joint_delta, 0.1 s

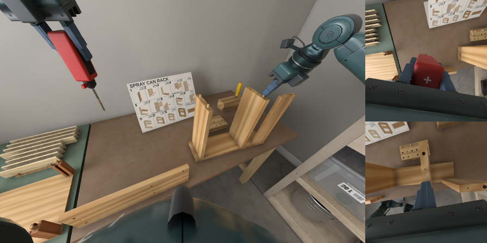R joints 82 58 -56 94 83 -95 9, 531 -322 342, 35 15 -92, 40 -92 0, 0. L joints 140 49 -105 94 -67 101 -136, 446 263 492, 26 0 -96, 1 -100 0, 42. Torso joints 415. Base. Head 0 42. Camera 112 0 569, 74 0 -67, 0 -100 0

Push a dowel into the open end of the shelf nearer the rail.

R520486504484504475498501 L502500501499501502500490 B500500500
